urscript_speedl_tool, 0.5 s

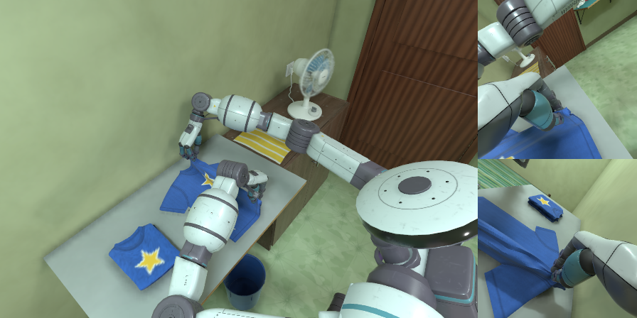R -213 879 949, 0 100 -1, -62 -1 -79, 0, tips 21 48 153, 30 63 155, 5 60 153. L 64 895 726, 0 100 1, -63 0 -78, 0, tips 21 -44 154, 31 -64 155, 7 -64 155. Camera 970, 0 69 73, 100 0 0

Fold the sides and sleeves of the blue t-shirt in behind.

speedl(in_tool([0.000, 0.061, -0.058, 0.00, 0.00, 0.00]), a=5) # right
rq_move(255) # right
set_thumb([0.000, 0.000, 0.000]) # right
set_index([0.000, 0.000, 0.000]) # right
set_middle([0.000, 0.000, 0.000]) # right
speedl(in_tool([0.001, 0.073, -0.067, -0.01, 0.00, 0.00]), a=5) # left
rq_move(255) # left
set_thumb([0.000, 0.000, 0.000]) # left
set_index([0.000, 0.000, 0.000]) # left
set_middle([0.000, 0.000, 0.000]) # left
